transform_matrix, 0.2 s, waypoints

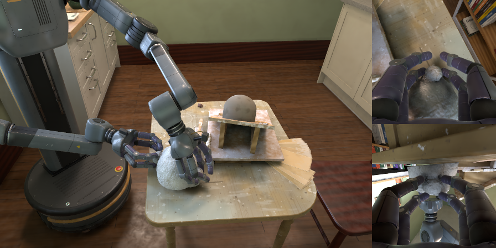R 676 67 762, 94 30 -14, -30 95 0, 36, tips 23 -30 175, 22 25 176, -22 20 174, -22 -21 175. L 860 106 763, 48 15 -86, 30 -95 0, 16, tips 22 22 174, 22 -13 174, -22 -28 177, -22 26 177. Camera 1205 -367 1415, -53 60 -60, 75 66 0
right matrix: -0.132 -0.301 0.945 0.676 -0.040 0.954 0.298 0.067 -0.991 0.002 -0.137 0.762; gripper: 0.036; thumb: 0.023 -0.030 0.175; index: 0.022 0.025 0.176; middle: -0.022 0.020 0.174; ring: -0.022 -0.021 0.175
left matrix: 0.823 0.304 0.480 0.860 0.263 -0.953 0.152 0.106 0.503 0.001 -0.864 0.763; gripper: 0.016; thumb: 0.022 0.022 0.174; index: 0.022 -0.013 0.174; middle: -0.022 -0.028 0.177; ring: -0.022 0.026 0.177

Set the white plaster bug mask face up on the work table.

right matrix: -0.131 -0.304 0.944 0.677 -0.041 0.953 0.301 0.068 -0.991 0.000 -0.137 0.756; gripper: 0.021; thumb: 0.022 -0.027 0.175; index: 0.022 0.019 0.174; middle: -0.022 0.018 0.174; ring: -0.022 -0.019 0.174
left matrix: 0.826 0.302 0.476 0.858 0.263 -0.953 0.149 0.105 0.499 0.002 -0.867 0.756; gripper: 0.000; thumb: 0.022 0.011 0.171; index: 0.022 0.000 0.167; middle: -0.022 -0.003 0.168; ring: -0.022 0.001 0.167
